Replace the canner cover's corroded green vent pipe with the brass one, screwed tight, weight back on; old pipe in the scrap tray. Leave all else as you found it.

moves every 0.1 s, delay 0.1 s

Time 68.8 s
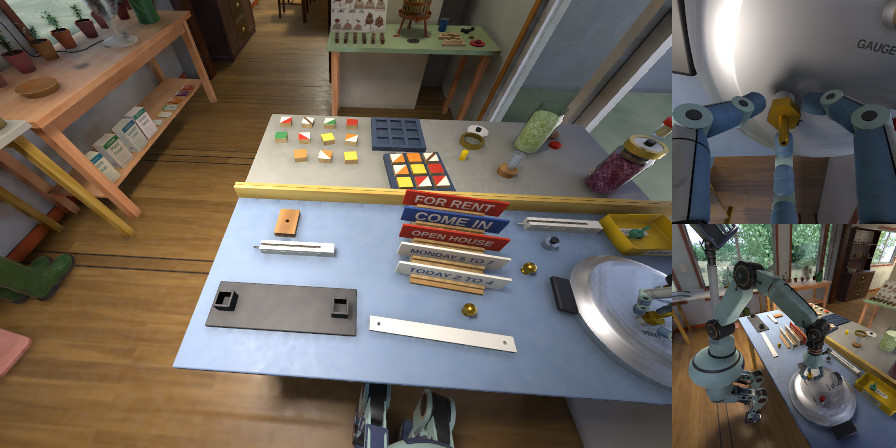C554 R666628284500600500586500450036t500474646i523513646m477513646e596525252 E515554

R500500500500443500500
R500500500500444500500
R500500500500444500500
R500500500500443500500
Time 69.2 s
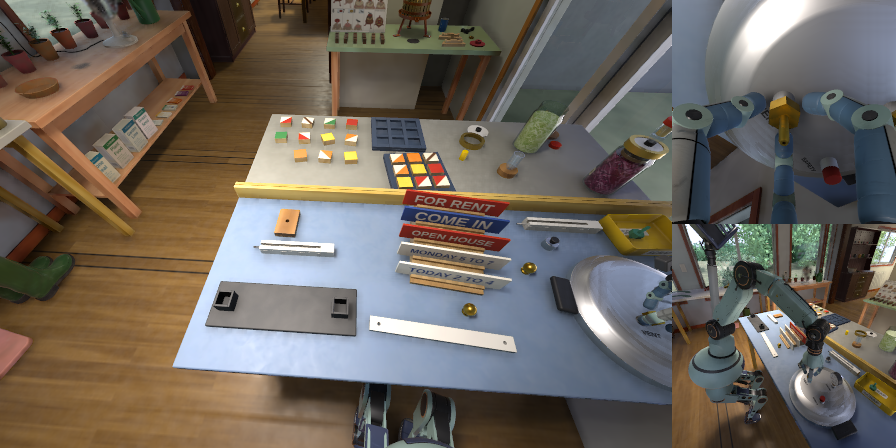C554 R666628284500600500595500531037t500474646i523513646m477513646e595524252 E515554

R500500500500444500500
R500501500500444500500
R500501500499444500500
R500500500499444500500
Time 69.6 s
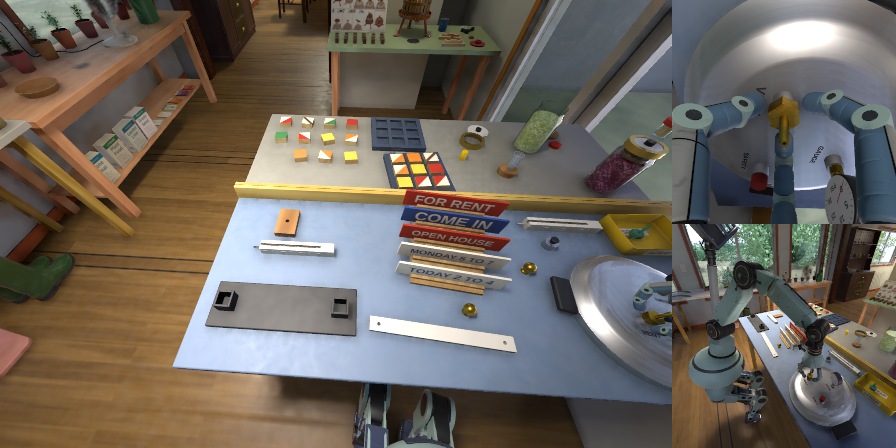C554 R666628284500600500541500591037t500474646i523513646m477513646e595524252 E515554

R500500500500444500500
R500500500500444500500
R500500500500444500500
R500500500500445500500
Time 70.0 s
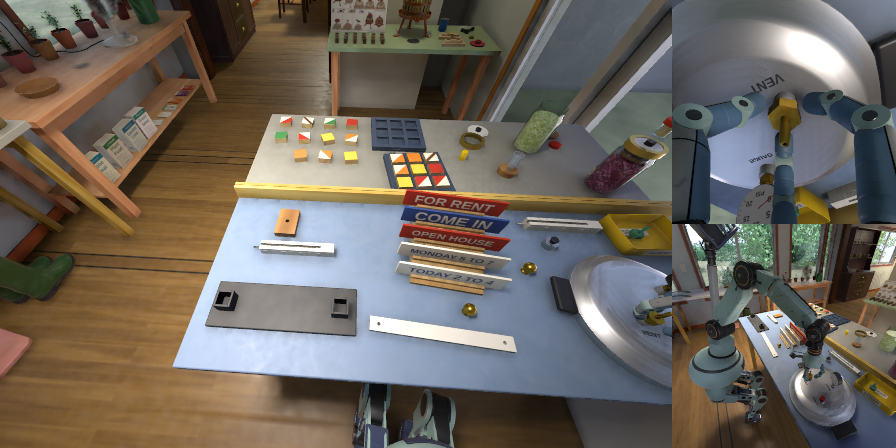C554 R666628284500600500460500591037t500474646i523513646m477513646e595524252 E515554

R500500500500451500500
R500500500500460500500t500505500i495497500m505497500
R500500500500475500500t500502500i499499500m501499500
R500500500500489500500t500505498i493496497m507496497
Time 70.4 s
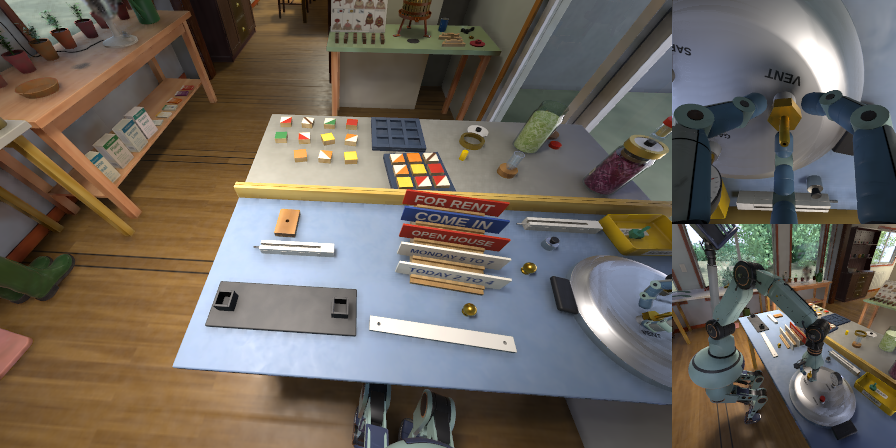C554 R666628284500600500412500547032t500476646i521512647m479512646e595525252 E515554

R500500500500496500500t500504500i496498500m504498500
hold
Ri503501501
Rt500504500m498501500
